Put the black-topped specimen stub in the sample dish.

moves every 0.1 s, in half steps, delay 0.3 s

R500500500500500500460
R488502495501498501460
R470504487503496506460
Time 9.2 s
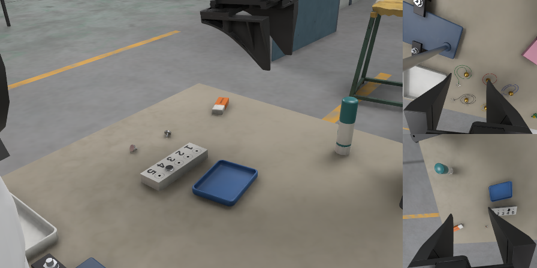C530 R526554400499600500446499416075 L432566298500600500446500416075

R446510479507494510472
R422518471508492515500
R406530464509492516500
R397544458509492516500
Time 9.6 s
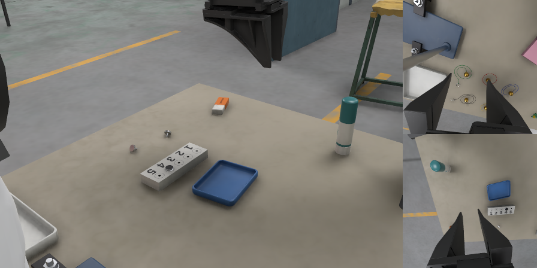C530 R521555398496600502448499415023 L432566298500600500446500416075

R400556458508492515500
R406566461506492513500
R417570465505494509500
R429574469
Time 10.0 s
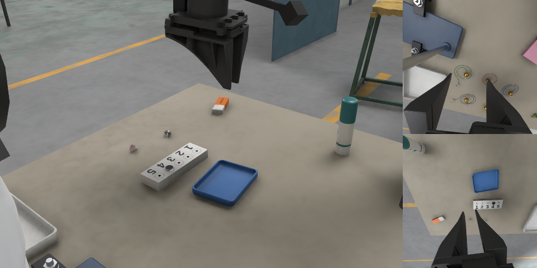C530 R505561392487599506452499412023 L432566298500600500446500416075

R443570476
R457562482
R470548487
R481536493
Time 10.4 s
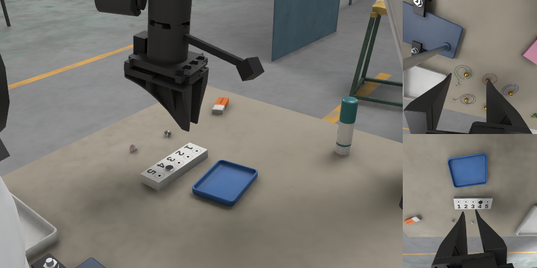C530 R489576385481598508455499411023 L432566298500600500446500416075

R489524497
R493514498
hold
hold
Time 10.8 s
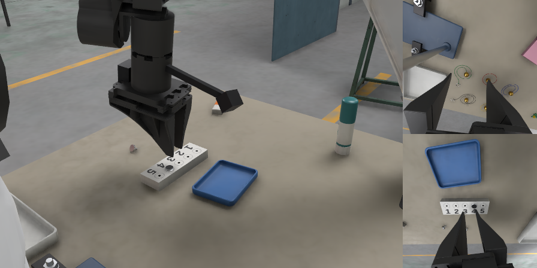C530 R484583383481598508455499411023 L432566298500600500446500416075

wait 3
R494502497499500501500
R492502494497500503500
R490502492
R492502494
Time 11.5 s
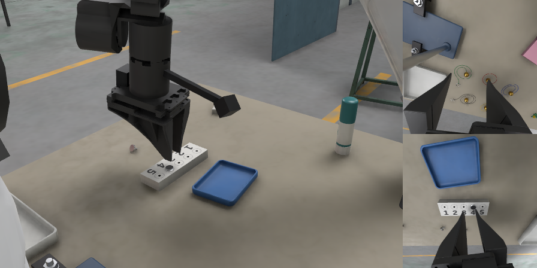C530 R484584383481598508455499411023 L432566298500600500446500416075

R493502495
hold
hold
hold
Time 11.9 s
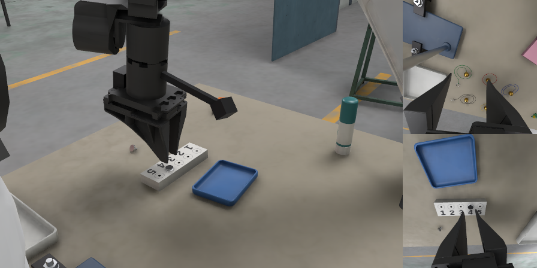C530 R482584382480598507455497411023 L432566298500600500446500416075

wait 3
R500510497
R500518497
R500520497
R499518499
R500516500
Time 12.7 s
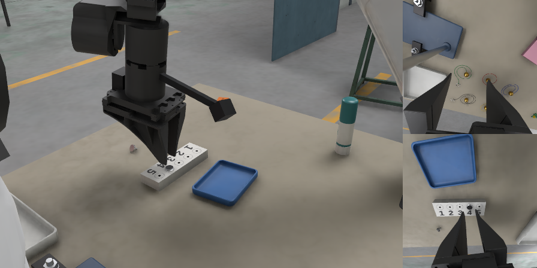C530 R482585381480598507455497411023 L432566298500600500446500416075

R500514500
R500510497
hold
R500506500
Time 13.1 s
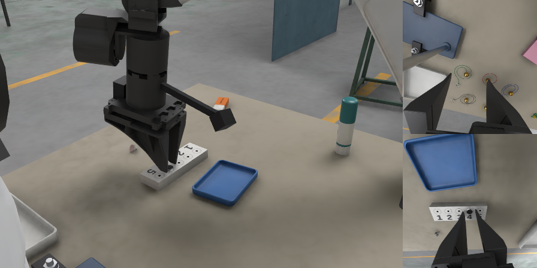C530 R482589381480598507455497411023 L432566298500600500446500416075

hold
R499506499499502499496
hold
R499506499499500501496
R499506499499500501500
R500506497500500500496
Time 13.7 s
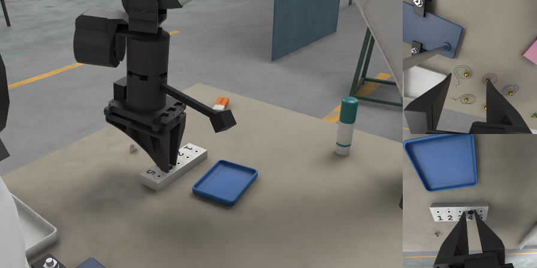C530 R482589381481598507455497411019 L432566298500600500446500416075

hold
R500506500499500499497
hold
R500506497499500499497
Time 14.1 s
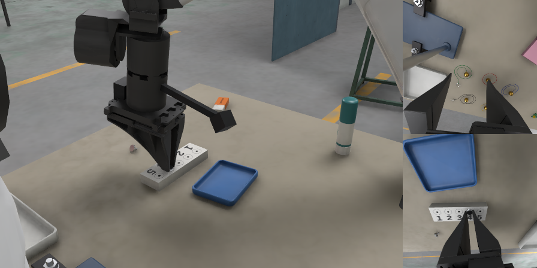C530 R482589381480598507455497411012 L432566298500600500446500416075

R500500497
R500494500
R500488500
R500484497
R500476497
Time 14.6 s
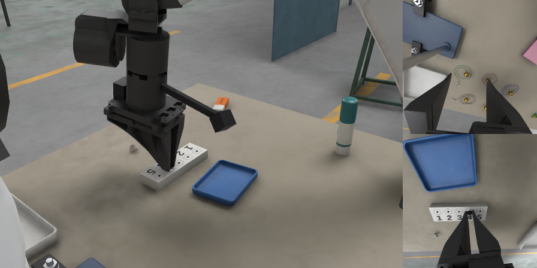C530 R482588382480598507455497411012 L432566298500600500446500416075

R499472499
R499478499
hold
hold
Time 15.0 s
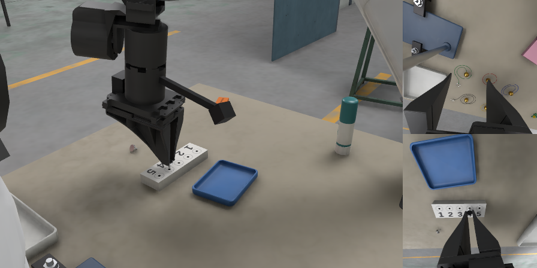C530 R482585381481598507455497411012 L432566298500600500446500416075

hold
R520492493
R542488487499498501500
R569494478499496501500
R584502473
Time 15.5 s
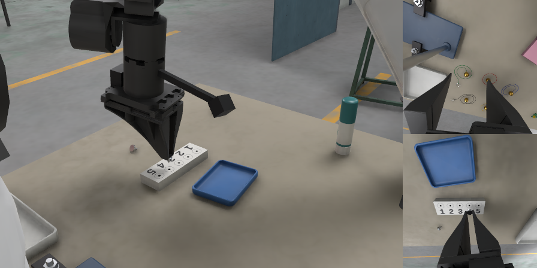C530 R483583381481598507455497411012 L432566298500600500446500416075

R582510474500496500500
R569514481500496500500
R547516487
R527514491
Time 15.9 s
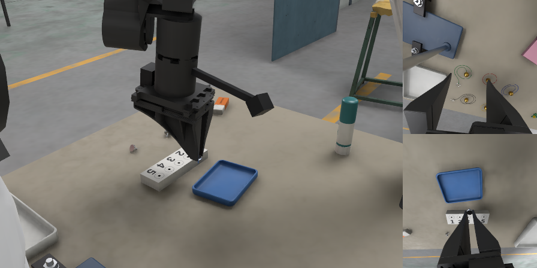C530 R497583377481598506457497410012 L432566298500600500446500416075

R514510495
hold
R503502500
hold
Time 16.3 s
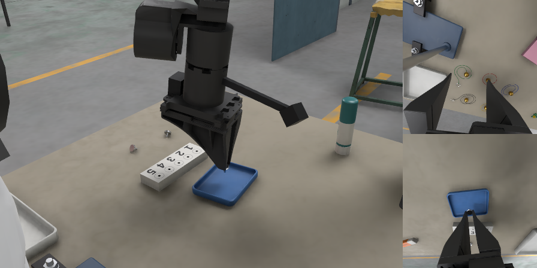C530 R504585375481598506458497409012 L432566298499600500446500416075

hold
R497508500
R497516500
R497520500
R500520500
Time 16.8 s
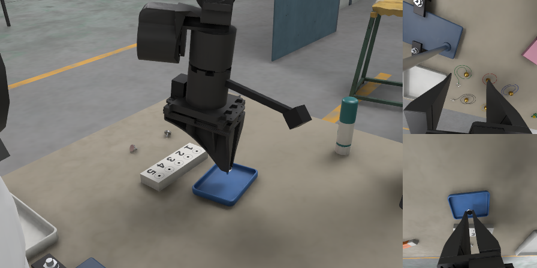C530 R504586375481598505458497409012 L432566298499600500446500416075

R499516501
R499514501
hold
hold
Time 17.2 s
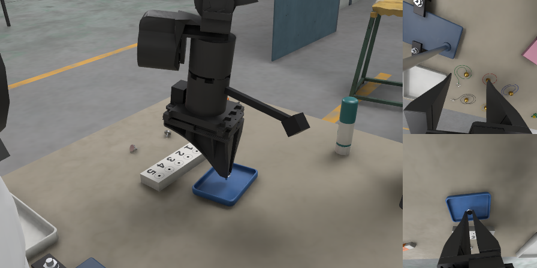C530 R504589375480598505458497409012 L432566298499600500446500416075

R500504500500500500521
hold
hold
hold
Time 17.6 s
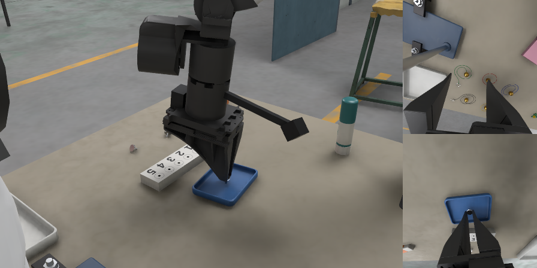C530 R504590375480598505458497409012 L432566298499600500446500416075

R500500500
R501488501
R503468500
R507442496
R513422494
